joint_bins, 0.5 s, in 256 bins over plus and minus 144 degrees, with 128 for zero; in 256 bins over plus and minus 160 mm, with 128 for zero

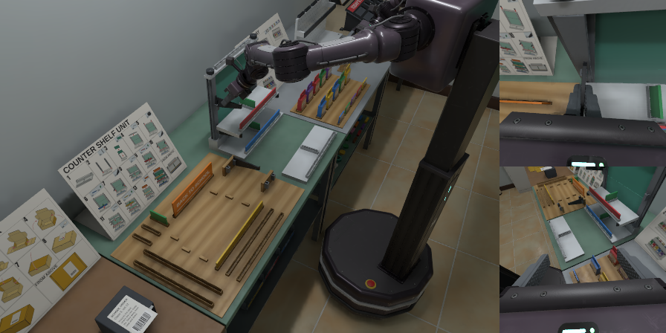R joints 83 82 -111 113 -27 34 45, 416 -186 314, 12 83 -54, 99 -14 0, 110. L joints 81 61 -104 91 -45 -34 122, 601 385 246, 53 26 -81, 22 -96 -16, 6. Torso joints 887. Base. Camera -359 1251 1137, 50 -52 -69, -72 -69 0

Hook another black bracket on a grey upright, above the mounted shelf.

128 128 128 128 128 128 128 255 127 132 128 129 134 135 127 0 128 128 128 128
